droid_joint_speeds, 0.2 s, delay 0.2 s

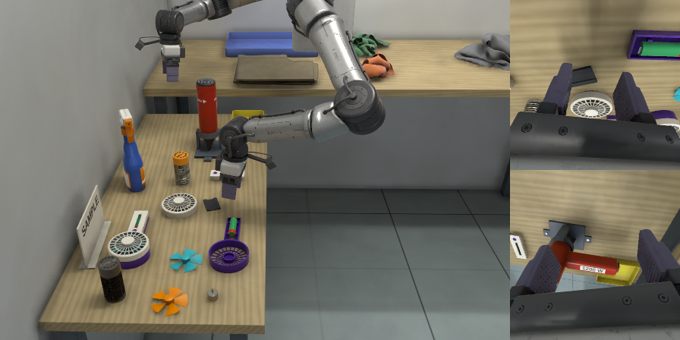R joints 71 12 -82 91 70 -87 -125, 503 51 243, 6 11 -99, 39 -92 -7, 94. L joints -48 56 17 120 49 -67 12, 232 488 77, 11 1 -99, 9 100 2, 51. Torso joints 447. Base. Camera 33 1632 830, 10 -85 -51, -99 -11 -1

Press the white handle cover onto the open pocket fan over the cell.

[0.00, 0.00, 0.00, 0.00, 0.00, 0.00, 0.00, 0.00, 0.03, 0.34, -0.35, 0.15, -0.19, 0.27, -0.74, 0.45, 0.000, 0.000, 0.000, 0.00]
